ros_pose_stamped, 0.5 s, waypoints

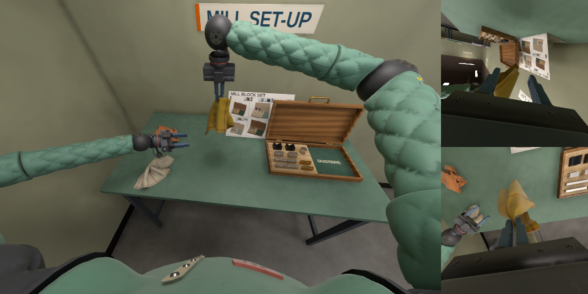R 700 42 1282, 0 0 -100, 0 -100 0, 8. L 675 216 1049, 36 -90 -24, 93 36 3, 59. Base. Head 3 47. Camera 144 9 1588, 67 3 -74, 5 -100 0
right_pose: {position: {x: 0.7003, y: 0.0425, z: 1.2821}, orientation: {x: 1.000, y: 0.002, z: 0.002, w: 0.001}}
right_gripper: {position: 0.0084}
left_pose: {position: {x: 0.6750, y: 0.2160, z: 1.0495}, orientation: {x: 0.454, y: 0.642, z: -0.339, w: 0.517}}
left_gripper: {position: 0.0593}
base: {forward: 0.0000, left: 0.0000, turn_left: 0.000}
head: {pan: 0.054, tilt: 0.821}

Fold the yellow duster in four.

right_pose: {position: {x: 0.7005, y: 0.0424, z: 1.2819}, orientation: {x: 1.000, y: 0.001, z: 0.002, w: 0.001}}
right_gripper: {position: 0.0054}
left_pose: {position: {x: 0.6616, y: 0.2035, z: 1.0457}, orientation: {x: 0.374, y: 0.660, z: -0.298, w: 0.579}}
base: {forward: 0.0000, left: 0.0002, turn_left: 0.000}
head: {pan: 0.057, tilt: 0.818}
